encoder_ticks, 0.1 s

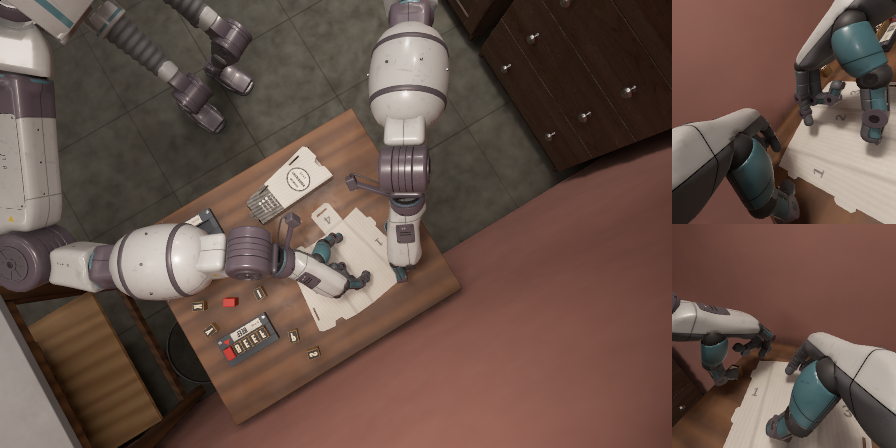R joints 90 59 -52 107 54 -53 76, 844 -253 47, 20 56 -81, 95 -32 2, 53, tips 21 8 154, 21 108 155, 8 54 93. L joints 119 13 -82 73 66 -54 11, 923 -173 41, 16 2 -99, -64 76 -9, 32, tips 23 -22 137, 24 -95 138, 8 -54 93. Torso joints 278. Base. Camera 819 -268 1002, -5 6 -100, 82 57 0
3069,2725,1458,3264,2665,1443,2913,53,21,8,154,21,108,155,8,54,93,3399,2194,1117,2874,2794,1438,2178,32,23,-22,137,24,-95,138,8,-54,93,278,0,0,2048

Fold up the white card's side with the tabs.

3052,2731,1453,3266,2653,1461,2918,53,21,7,154,21,108,155,8,54,93,3380,2191,1112,2873,2775,1451,2185,33,23,-22,137,24,-95,138,8,-54,93,278,0,0,2048
